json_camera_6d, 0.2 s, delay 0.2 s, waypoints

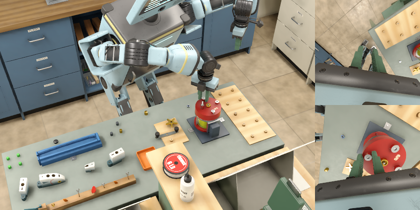R 207 -33 1843, 2 71 71, 87 33 -36, 23. L 387 -286 1967, 2 70 71, -40 66 -64, 23. Base. Camera 1424, -2 -70 -71
{"right": {"position": [0.207, -0.033, 1.843], "rotation": [0.491, -0.624, 0.609, 0.871, 0.333, -0.360], "gripper": 0.023}, "left": {"position": [0.387, -0.286, 1.967], "rotation": [0.917, 0.271, -0.293, -0.399, 0.659, -0.638], "gripper": 0.023}, "base": [0.000, 0.000, 0.000]}

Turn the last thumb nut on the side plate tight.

{"right": {"position": [0.191, -0.062, 1.841], "rotation": [0.485, -0.624, 0.612, 0.874, 0.332, -0.355], "gripper": 0.023}, "left": {"position": [0.387, -0.286, 1.967], "rotation": [0.918, 0.269, -0.291, -0.396, 0.661, -0.638], "gripper": 0.023}, "base": [0.000, 0.001, 0.000]}
